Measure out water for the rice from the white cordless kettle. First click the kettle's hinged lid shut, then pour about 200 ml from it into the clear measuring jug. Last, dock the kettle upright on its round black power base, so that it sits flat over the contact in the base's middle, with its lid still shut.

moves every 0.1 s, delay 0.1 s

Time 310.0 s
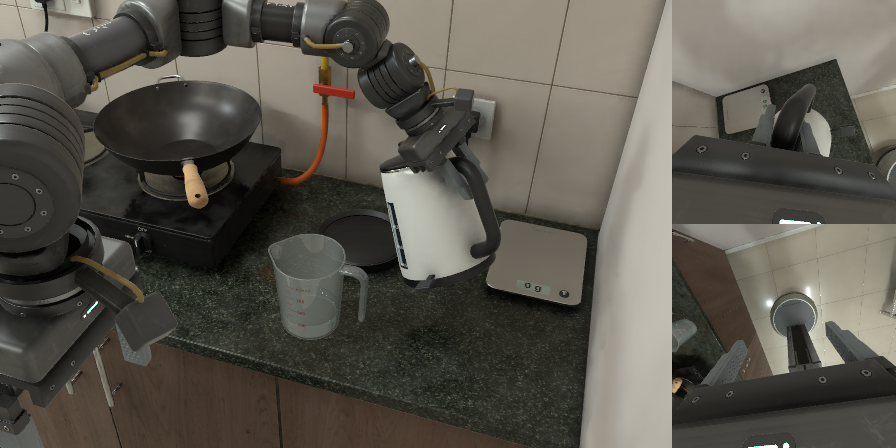C537 R456611335500600500467500405110e408514293 L555656477559580487436536432025e454593493

L495502519516496513500
L492504520517497513500
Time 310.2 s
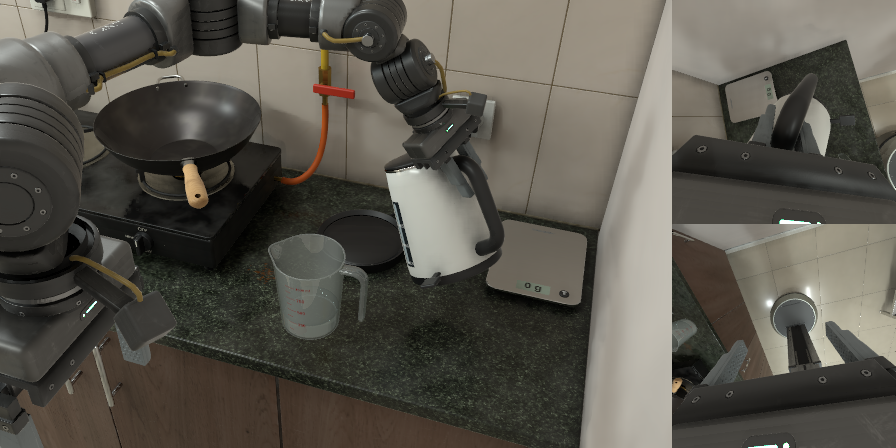C537 R456611335500600500467500405110e408514293 L555657480553585493434536433024e457592491

L492504520517497513500
L489505523517497513500
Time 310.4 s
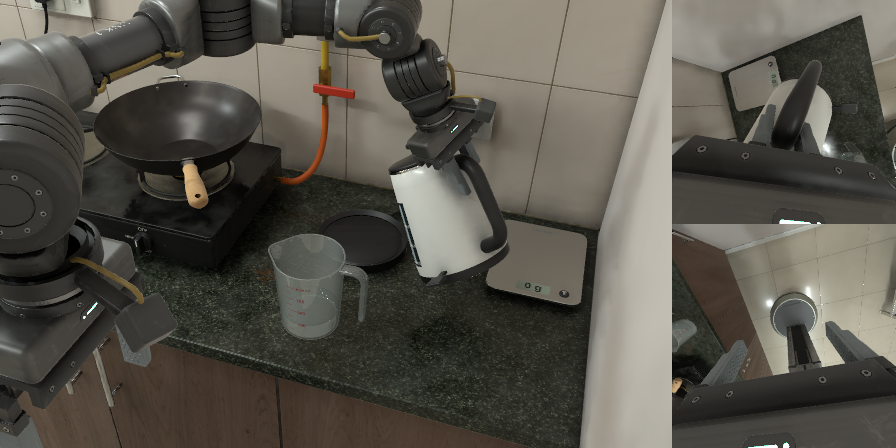C537 R457611335500600500467500405110e408514293 L554659484545589504433537436025e462591487

L486506525518498512500
L481507529518499512500
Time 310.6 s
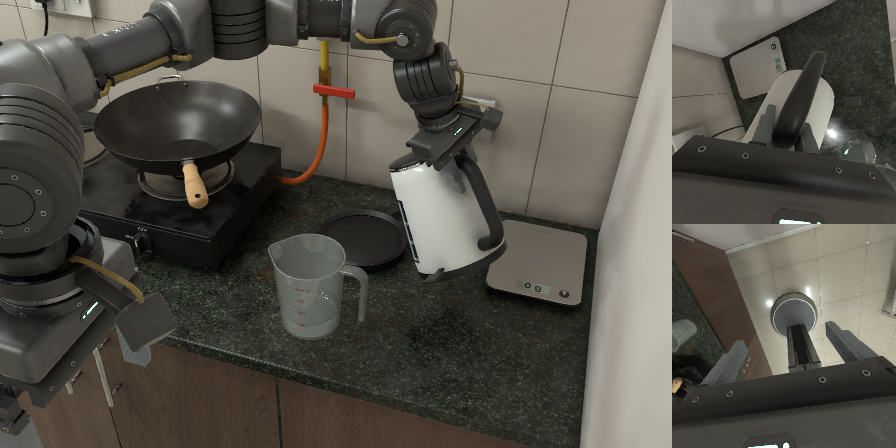C537 R457611335500600500467500405110e408514293 L552661490535592517430537439025e468589481

L476510531518499511500
L470515533518499511500
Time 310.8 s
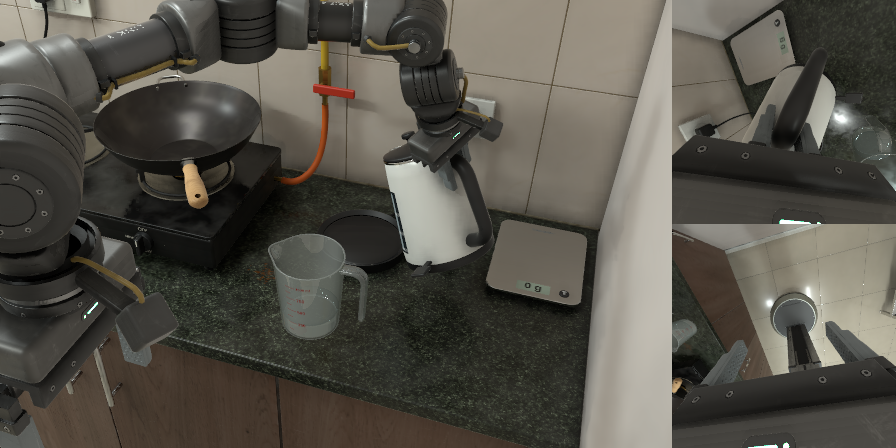C537 R457611335500600500467500405110e408514293 L549664496528592527427539443025e470590479

L464519535518500511500
L460522534517501510500
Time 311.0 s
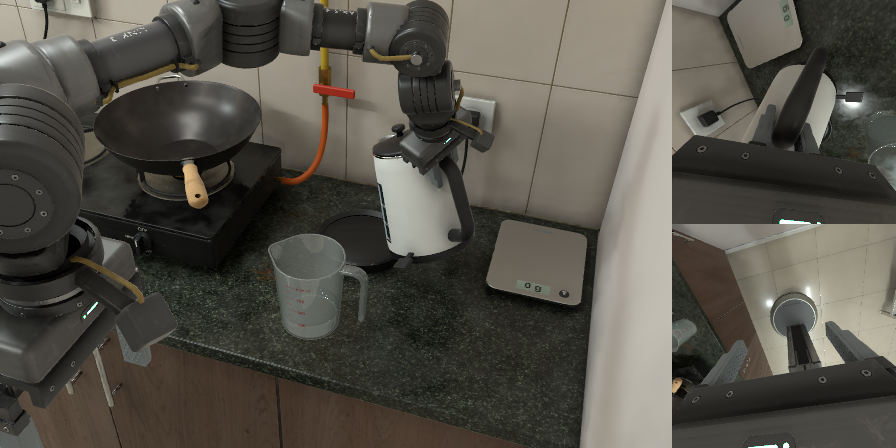C537 R456611335500600500467500405110e408514293 L543668503521590539425540448024e469592480

L460521531516501509500
L466516523512500508500
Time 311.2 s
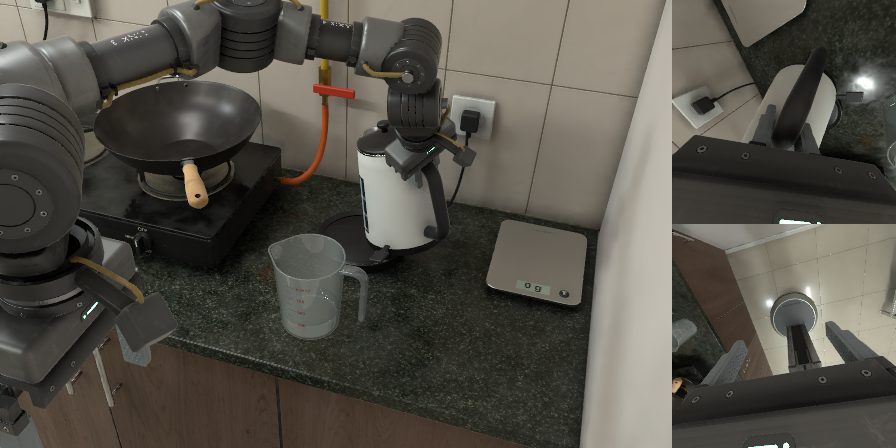C537 R457611335500600500467500405110e408514293 L535674510516586549422541453024e467594483

L476509514508500506500
L488501504505500503500
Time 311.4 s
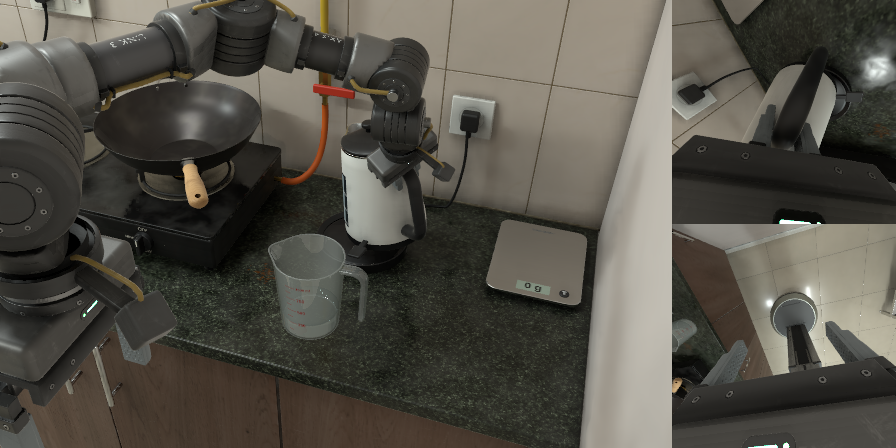C537 R456611336500600500467500405110e408514293 L530677514513583554420541456024e466595484

hold
hold
